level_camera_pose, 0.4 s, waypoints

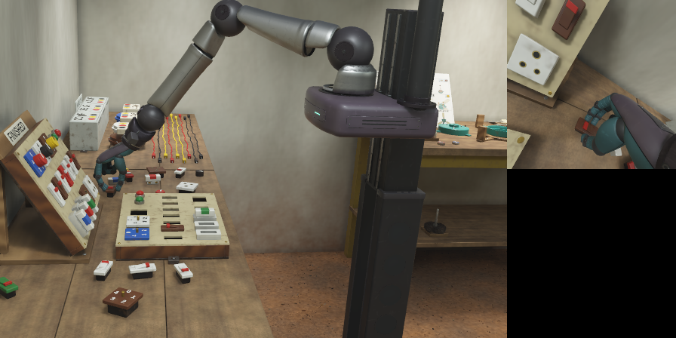R -381 531 1534, 1 100 0, -100 1 3, 22, tips 15 26 125, 24 62 125, 6 63 126, -10 40 66, -21 39 60. Base. Camera 559, 2 28 96, 100 -6 0
R405633633501600500400501503022t500500500i500500500m500500500r500500500l500500500 B500500500

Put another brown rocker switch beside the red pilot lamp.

R406625633500600500401500512004t501519495i499491498m500493497r500500495l501501495
